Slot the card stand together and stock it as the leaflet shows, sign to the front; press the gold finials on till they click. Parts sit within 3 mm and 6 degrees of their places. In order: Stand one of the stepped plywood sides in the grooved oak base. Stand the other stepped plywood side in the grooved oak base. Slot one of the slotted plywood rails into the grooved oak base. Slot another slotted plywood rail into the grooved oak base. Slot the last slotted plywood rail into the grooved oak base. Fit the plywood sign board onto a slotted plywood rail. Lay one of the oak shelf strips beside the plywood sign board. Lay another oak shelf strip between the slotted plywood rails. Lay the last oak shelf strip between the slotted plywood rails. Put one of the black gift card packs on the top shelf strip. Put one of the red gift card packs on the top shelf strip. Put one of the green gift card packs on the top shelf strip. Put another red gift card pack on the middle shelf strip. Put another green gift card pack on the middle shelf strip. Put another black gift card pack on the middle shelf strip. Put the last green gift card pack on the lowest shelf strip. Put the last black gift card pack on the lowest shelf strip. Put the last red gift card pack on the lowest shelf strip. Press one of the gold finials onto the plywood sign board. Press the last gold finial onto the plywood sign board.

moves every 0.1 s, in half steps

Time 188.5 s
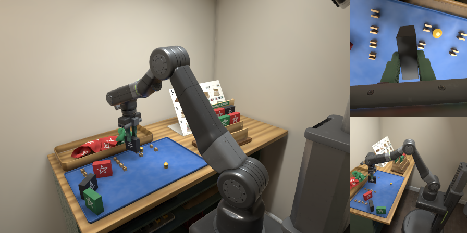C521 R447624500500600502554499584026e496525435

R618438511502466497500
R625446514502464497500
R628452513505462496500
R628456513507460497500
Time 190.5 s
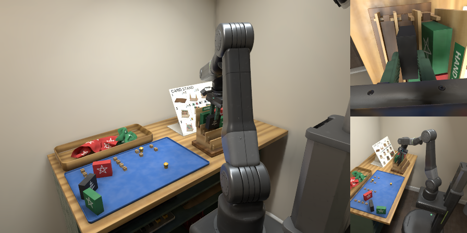C521 R548609524492599513447484583026e545508434

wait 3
R498498496
hold
R498498496
hold
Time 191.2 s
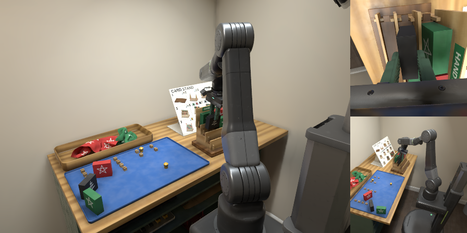C521 R548609524492599513447484583026e545508434

hold
R499504497
R499512497
R499520497
R499524497
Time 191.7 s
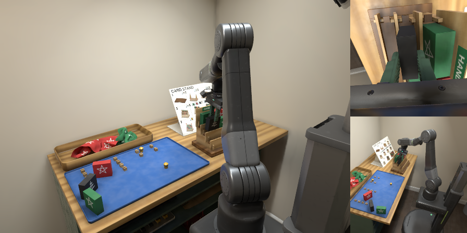C521 R548612524492599513447484583026e545509435

R499522497
R499518497
R499510497
hold
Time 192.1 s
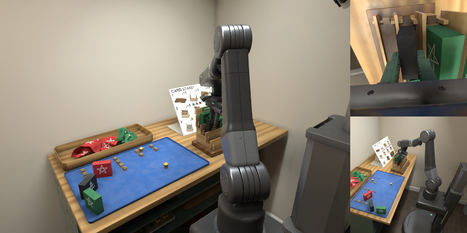C521 R548616524492599513447484583026e544510437

hold
hold
R499500497499500502500
R499500497499500502510
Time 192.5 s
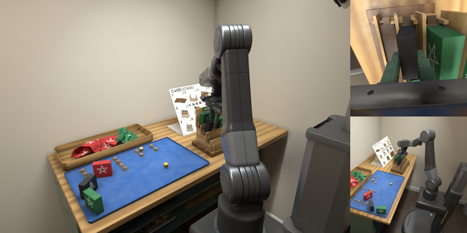C521 R548616523491599513447484583026e545510437

R499500497500500500505
hold
hold
R499488497
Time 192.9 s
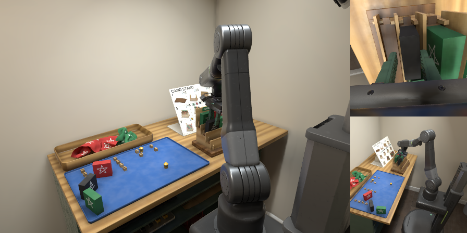C521 R548616523491599513447484583031e544510437

R501472496
R493462486500502500500
R474464471500508500500
R448474449498516499500
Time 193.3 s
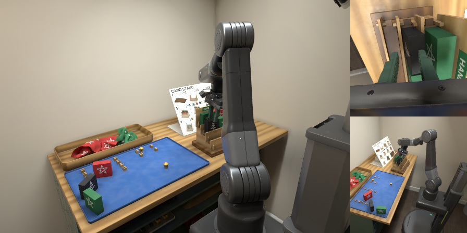C521 R545610521492599513449484585031e544507431

R420488428498522499500
R405500415497526498500
R401508410496528499500
R401512410496528499500
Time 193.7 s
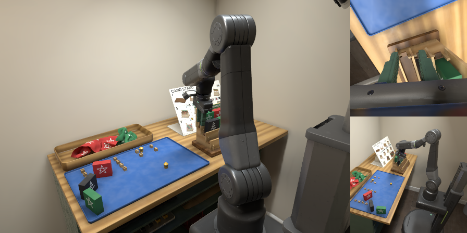C521 R527609504495599512465487593031e540503418

R401512410496528499500
R400512412496530499500
R400514412496530499500
R401516410496528502500
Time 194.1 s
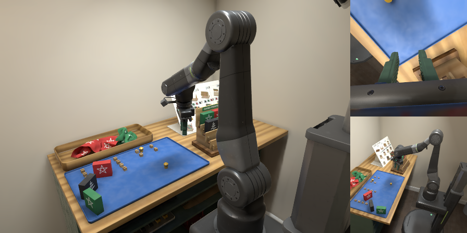C521 R505612485499599511487489599031e536502409

R401518410496528502500
R400518412494528501500
R399518414494528501500
R400518412494528501500
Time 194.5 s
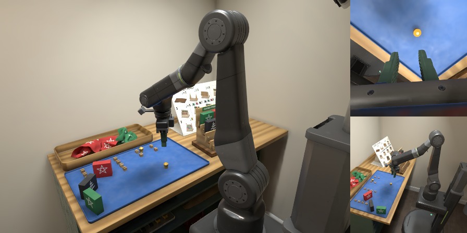C521 R483616466501600508508492599031e531502405

R400518412494528501500
R398520411496530502500
R398520411495530504500
R399518414495528504500
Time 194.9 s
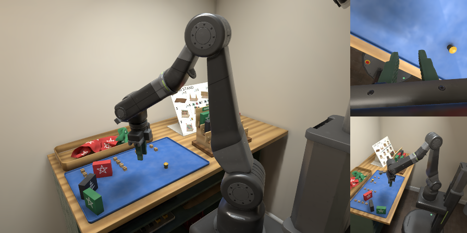C521 R462620447502600506529494595031e520504402

R399518414493528503500
R398518411493528503500
R398518411496528502500
R402518416496528502500
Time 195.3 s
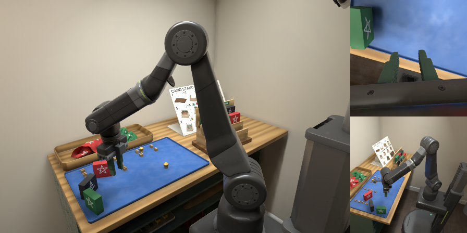C521 R440624428502600503549497587031e506508398

R409516423495526504500
R428514438495520504500
R451508458498514503500
R474504478499508502500
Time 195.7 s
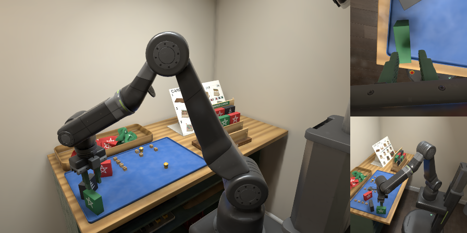C521 R424627414500600501562499579031e496513394

R490500493
R498500499
hold
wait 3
R503498502
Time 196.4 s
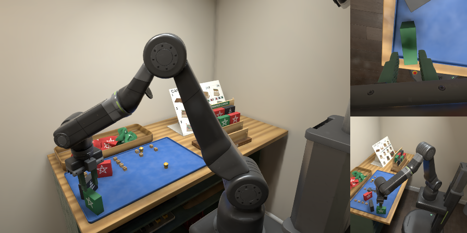C521 R423627413500600500563500578031e495514393

R505498503
hold
hold
hold
R502514501500500500513
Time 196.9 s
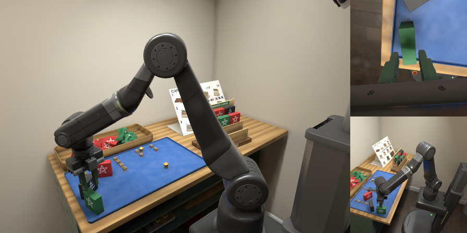C521 R423627414500600500563500578031e495514393

R502528501
R500538500500502500500
R500538500
R503534499
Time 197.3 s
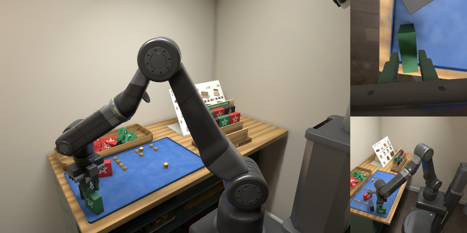C521 R423635414500600500563500577031e491516394

R504526501
R502514501
hold
hold
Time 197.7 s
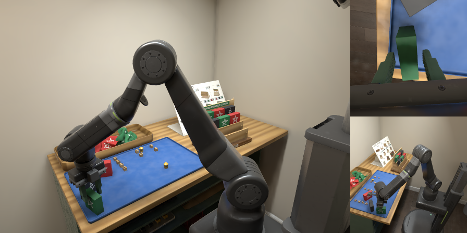C521 R423639414500600500563500577044e489518394

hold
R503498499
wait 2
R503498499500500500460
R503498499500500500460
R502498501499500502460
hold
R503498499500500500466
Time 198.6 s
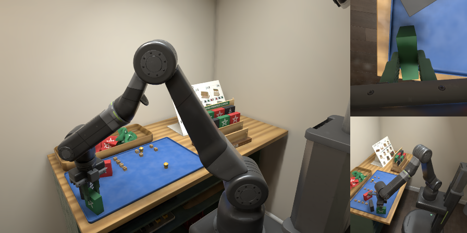C521 R423639414500600500563500577027e489518394

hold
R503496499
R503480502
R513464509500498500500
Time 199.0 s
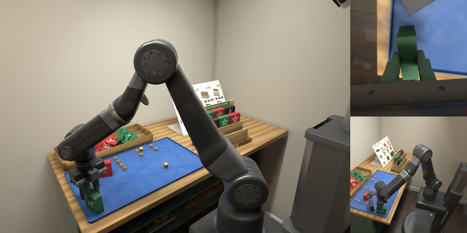C521 R423637414500600500563500577026e490517394

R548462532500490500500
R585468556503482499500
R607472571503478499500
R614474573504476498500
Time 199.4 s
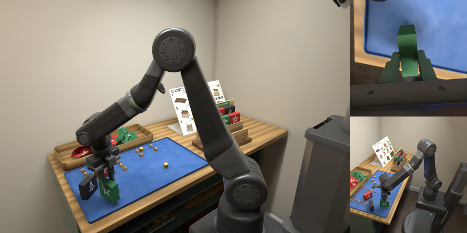C521 R438630424500600501554499584027e503510398

R616476575504476498500
R615476576504476498500
R617476577504476498500
R617478577505476496500
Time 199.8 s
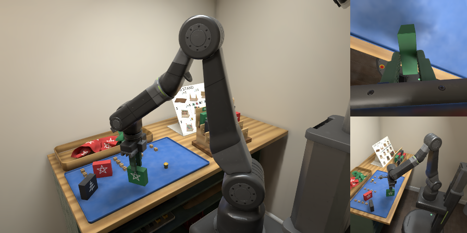C521 R463625441500600503538497593026e520504401

R615478576505476496500
R614478578504476498500
R614478578504476498500
R617478577504476498500
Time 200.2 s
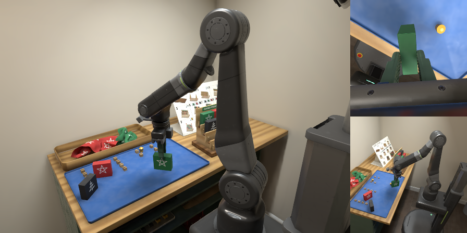C521 R487621457500600505521495598026e533501402

R615478576504476498500
R615478576504476498500
R614478578505476496500
R616480579506476499500
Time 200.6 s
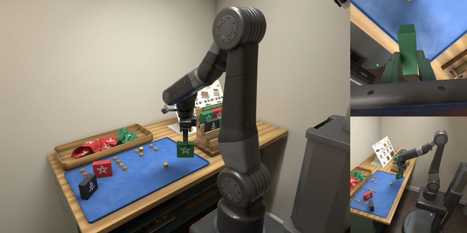C521 R512616473499600507503493600026e541500402

R613480580506476499500
R613480580504476498500
R612482581504476498500
R613484582506476499500
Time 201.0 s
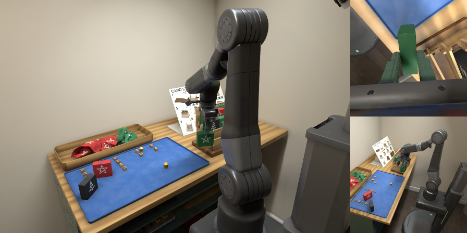C521 R536612490497600510485490598026e544501409

R613486582506476499500
R612486584504476498500
R609490585503476499500
R608494586504476501500
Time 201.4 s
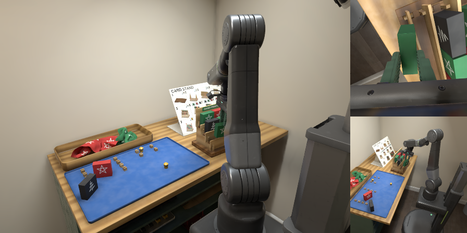C521 R560610508495599511467488594026e548504423

R606498590504476501500
R601502591504476501500
R588514587503478499500
R571526581503482499500
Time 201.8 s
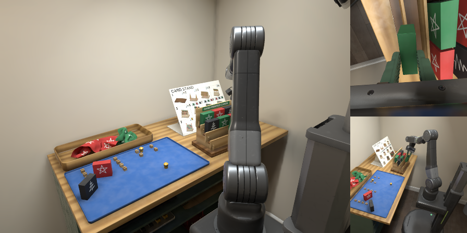C521 R582611528492599512451485586026e557512442

R540530560503488499500
R512528537
R497514515
R498504503
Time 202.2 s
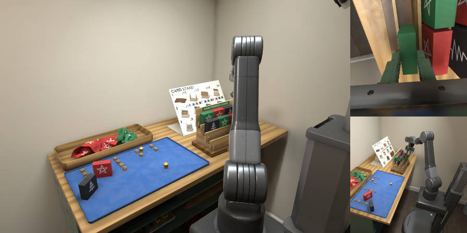C521 R587617537492599513447485583026e561519451

hold
hold
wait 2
R496496495
hold
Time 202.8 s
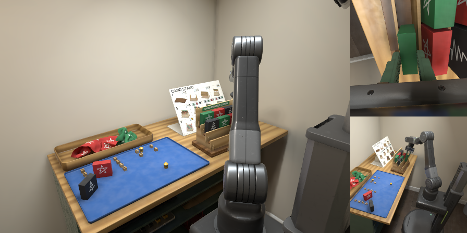C521 R587617537492599513447485583026e560519451

hold
hold
R502504497
R503508495501498503500
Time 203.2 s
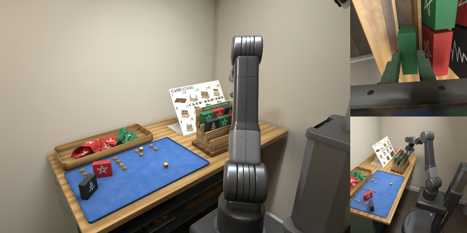C521 R587617537491599513447484583026e561519451

R503514495
R499514497
R499510497
hold
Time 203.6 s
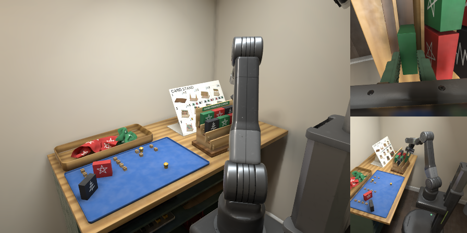C521 R587620536490599513446484583026e561519452

hold
hold
hold
R498498499500500500510
R498498499500500500505
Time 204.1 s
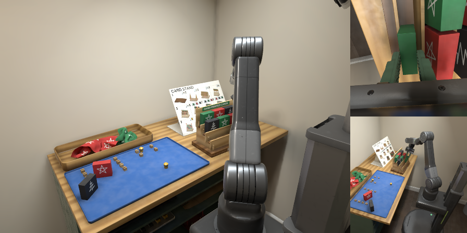C521 R587620536490599513446484583026e561519452

hold
hold
hold
hold
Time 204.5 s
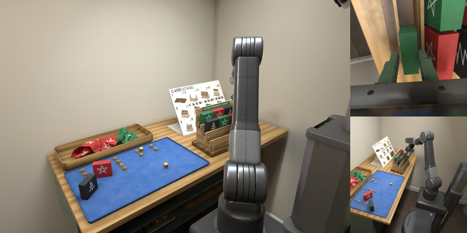C521 R587620536490599513446484583031e561519452

R501490496
R502474494
R495458489
R479446481500498500500
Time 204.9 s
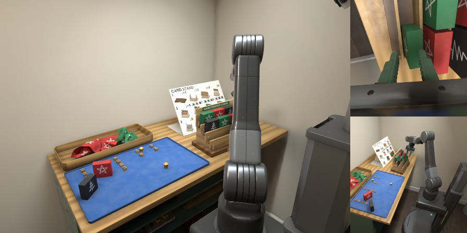C521 R586614535490599513446484583031e561518450

R450448467498494499500
R418460450498490499500
R394476439498488499500
R386488434497486498500
